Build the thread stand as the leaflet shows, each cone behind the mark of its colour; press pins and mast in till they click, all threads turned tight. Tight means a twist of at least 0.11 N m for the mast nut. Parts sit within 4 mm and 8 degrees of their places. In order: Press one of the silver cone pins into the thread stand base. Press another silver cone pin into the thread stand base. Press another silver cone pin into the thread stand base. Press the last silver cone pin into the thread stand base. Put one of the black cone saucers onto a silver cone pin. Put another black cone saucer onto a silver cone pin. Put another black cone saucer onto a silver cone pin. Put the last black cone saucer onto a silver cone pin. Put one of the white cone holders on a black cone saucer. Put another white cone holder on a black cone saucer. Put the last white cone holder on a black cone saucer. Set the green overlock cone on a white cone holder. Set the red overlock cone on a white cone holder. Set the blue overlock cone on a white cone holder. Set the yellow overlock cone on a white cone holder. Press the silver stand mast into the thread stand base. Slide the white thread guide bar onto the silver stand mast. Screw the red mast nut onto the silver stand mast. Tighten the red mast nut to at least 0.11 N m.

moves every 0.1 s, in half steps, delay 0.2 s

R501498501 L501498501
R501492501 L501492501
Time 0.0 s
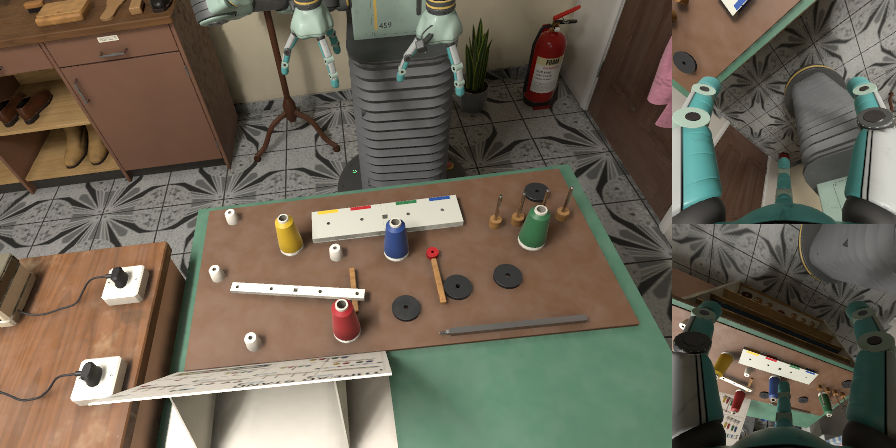C550 R465654496500600500600500498142t500418647i571541647m429541647e406621523 L533658483500600500400500502142t500582647i571459647m429459647e599608507

R501478501e501482499 L501480501e499484499
R503460503e501464499 L501460504e499466499
R501442504e503446497 L501442504e499448499
R501434504e504440499 L501432504e497440500
R501436504e504440499 L503436503e497442500
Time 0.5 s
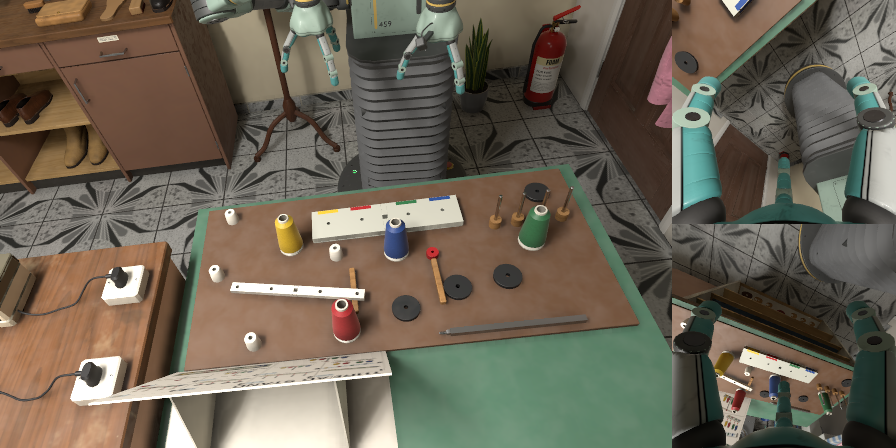C550 R465651496500600500600500498142t500418647i571541647m429541647e406618523 L533655483500600500400500502142t500582647i571459647m429459647e598606507

R501440501e504444499 L501440501e497446500
R501452501e501452496 L501452501e499454496
R501466501e500466494 L501466501e500466494
hold
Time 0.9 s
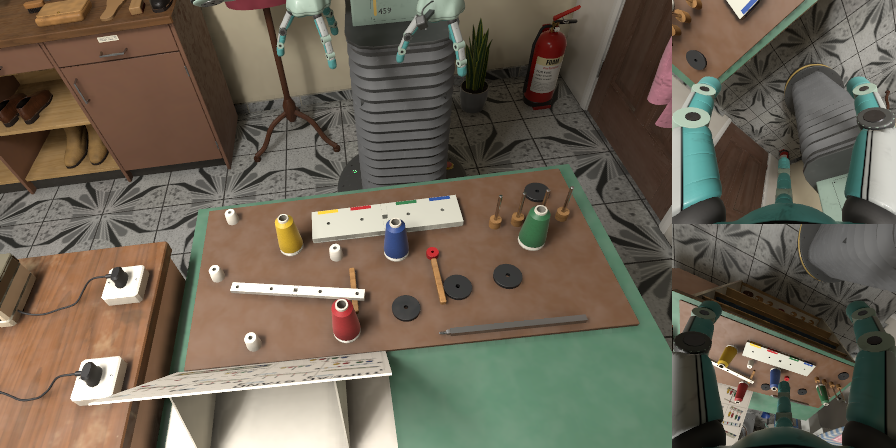C550 R465641497500600500600500498142t500418647i571541647m429541647e406608524 L533645483500600500400500502142t500582647i571459647m429459647e598595507

hold
hold
hold
hold
